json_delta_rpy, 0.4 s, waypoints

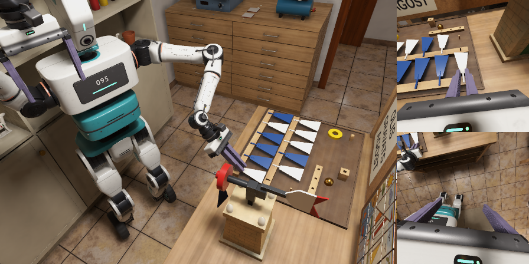R 331 -172 516, 0 0 -100, 0 -100 0, 128. L 621 262 45, 67 23 -71, 33 -94 0, 13. Base. Camera 1049 -259 888, -58 44 -69, 66 75 -8

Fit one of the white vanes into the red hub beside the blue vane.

{"left": {"position": {"x": 0.0, "y": 0.0, "z": 8.0}, "grip": 0.00}, "base": {"forward": 0.1, "left": 0.0, "turn_left": 0.0}}
